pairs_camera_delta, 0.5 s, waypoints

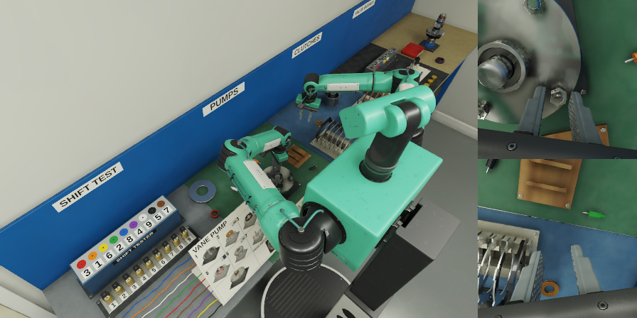R 329 -205 1554, 2 64 77, -92 -29 26, 32. L 184 31 1520, 2 64 77, -37 -71 60, 27. Base. Camera 1273, -2 -64 -77

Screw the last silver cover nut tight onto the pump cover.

R: position x=+0 y=+0 z=+0 rotation rx=+0.1 ry=+0.5 rz=+0.6 | L: position x=-1 y=+1 z=+1 rotation rx=+0.7 ry=+27.6 rz=+33.4 grip=-27 | base forward=+0 left=+0 turn_left=+0.0
